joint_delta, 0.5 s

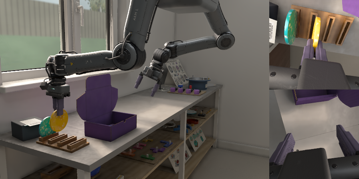R joints -28 36 -9 120 -43 -44 -18, 294 -210 187, 33 30 -89, 94 -1 34, 94. L joints 8 2 4 80 -29 -85 -67, 479 243 142, 4 -2 -100, -100 3 -4, 7. Torso joints 627. Base. Camera -339 1051 430, 47 -86 -17, -88 -48 0

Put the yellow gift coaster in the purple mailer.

R500499499500501499499500 L231445582795422661473493 B500500500
